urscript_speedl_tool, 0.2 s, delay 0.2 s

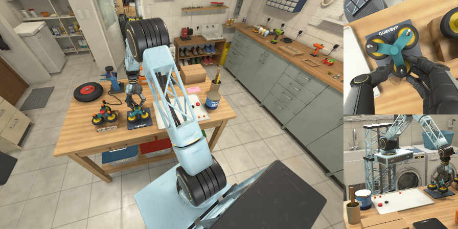R -271 724 719, -4 97 -23, -99 0 15, 48, tips 0 -33 176, 30 26 178, 0 38 178, -30 27 178. Camera 1711, 0 76 65, 100 0 0

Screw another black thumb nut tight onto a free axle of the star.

speedl(in_tool([0.000, 0.000, 0.000, 0.00, 0.00, 0.00]), a=5)
rq_move(190)
set_thumb([0.000, 0.000, 0.000])
set_index([0.000, 0.000, 0.000])
set_middle([0.000, -0.015, 0.000])
set_ring([0.000, 0.000, 0.000])
